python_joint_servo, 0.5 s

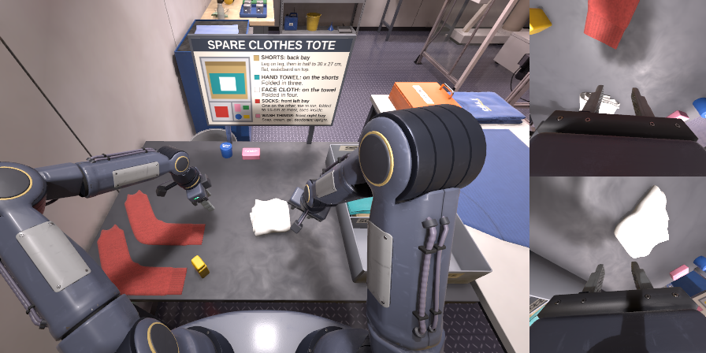R joints -38 41 -33 118 7 7 34, 473 -120 131, 37 7 -93, 44 86 24, 49. L joints 35 50 45 96 -52 52 -38, 516 193 125, 9 -24 -97, 94 34 0, 51. Torso joints 572. Base. Head 0 49. Camera 51 1 784, 66 0 -75, 0 -100 0
right.servo_j([-0.657, 0.716, -0.570, 2.065, 0.126, 0.124, 0.586])
right.gripper.move(0.049)
left.servo_j([0.615, 0.864, 0.792, 1.672, -0.913, 0.901, -0.667])
left.gripper.move(0.051)
torso.move(0.572)
base.move(0.000, 0.000, 0.000)
head.move(0.001, 0.850)

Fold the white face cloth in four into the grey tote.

right.servo_j([-0.452, 0.679, -0.387, 1.999, -0.056, 0.176, 0.309])
left.servo_j([0.531, 0.900, 0.765, 1.641, -0.921, 0.886, -0.592])
head.move(0.002, 0.848)
